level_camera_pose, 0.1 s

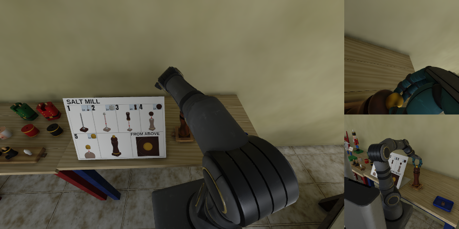R 63 429 436, -1 100 -2, 72 2 69, 16, tips 11 26 104, 20 56 105, 5 54 104. Base. Camera 1445, 0 74 67, 100 0 0
R516607359499600498572502569016t500500500i500500500m500500500 B500500500

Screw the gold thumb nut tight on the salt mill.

R516607359500600500600500510001t505524490i498487496m500489496
